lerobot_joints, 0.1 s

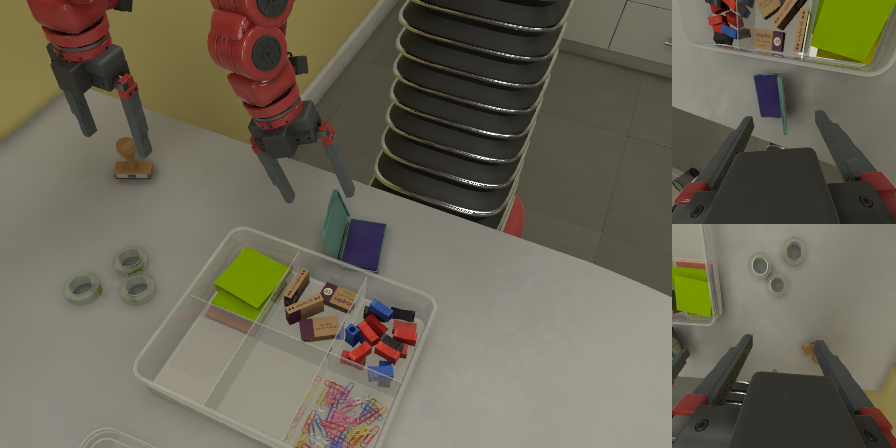R joints 63 29 -33 5 -4 -35 2, 648 -297 189, 0 0 -100, 0 -100 0, 80. L joints -78 25 29 3 -5 -35 34, 551 -51 109, -8 33 -94, 23 -91 -34, 80. Torso joints 681. Camera 1077 226 736, -59 -28 -76, -43 90 1
{"right_j1.pos": 62.7, "right_j2.pos": 28.6, "right_j3.pos": -33.1, "right_j4.pos": 4.5, "right_j5.pos": -4.0, "right_j6.pos": -35.5, "right_j7.pos": 2.5, "right_grip.pos": 100, "left_j1.pos": -78.0, "left_j2.pos": 25.5, "left_j3.pos": 28.6, "left_j4.pos": 2.9, "left_j5.pos": -4.8, "left_j6.pos": -35.1, "left_j7.pos": 33.9, "left_grip.pos": 100, "t1.pos": 681.5}

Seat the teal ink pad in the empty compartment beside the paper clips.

{"right_j1.pos": 62.7, "right_j2.pos": 28.6, "right_j3.pos": -33.1, "right_j4.pos": 4.5, "right_j5.pos": -4.0, "right_j6.pos": -35.5, "right_j7.pos": 2.5, "right_grip.pos": 100, "left_j1.pos": -78.4, "left_j2.pos": 25.4, "left_j3.pos": 28.9, "left_j4.pos": 2.9, "left_j5.pos": -4.7, "left_j6.pos": -35.2, "left_j7.pos": 33.7, "left_grip.pos": 100, "t1.pos": 681.5}
